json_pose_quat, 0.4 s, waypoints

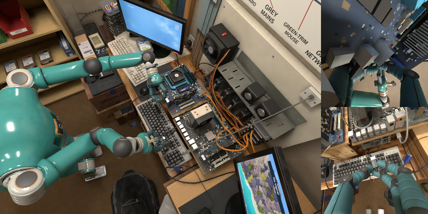R 604 -215 970, 64 9 -76, -4 -99 -15, 0, tips 0 -10 145, 12 13 146, -12 0 144. L 683 -21 964, -2 -87 -49, 59 -40 70, 0, tips 0 11 131, 12 -5 132, -12 1 129. Base. Camera 531 -395 1776, 16 38 -91, 94 -34 2
{"right": {"position": [0.604, -0.215, 0.970], "rotation": [0.065, -0.937, 0.042, -0.339], "gripper": 0.000, "thumb": [0.000, -0.010, 0.145], "index": [0.012, 0.013, 0.146], "middle": [-0.012, 0.000, 0.144]}, "left": {"position": [0.683, -0.021, 0.964], "rotation": [0.477, 0.821, 0.265, -0.167], "gripper": 0.000, "thumb": [0.000, 0.011, 0.131], "index": [0.012, -0.005, 0.132], "middle": [-0.012, 0.001, 0.129]}, "base": [0.000, 0.000, 0.000]}

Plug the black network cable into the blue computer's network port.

{"right": {"position": [0.604, -0.216, 0.970], "rotation": [0.066, -0.937, 0.041, -0.340], "thumb": [0.000, 0.009, 0.135], "index": [0.012, -0.002, 0.140], "middle": [-0.012, -0.009, 0.140]}, "left": {"position": [0.681, -0.021, 0.964], "rotation": [0.471, 0.825, 0.262, -0.170], "thumb": [0.000, 0.005, 0.128], "index": [0.012, 0.003, 0.129]}, "base": [0.000, 0.000, -0.001]}
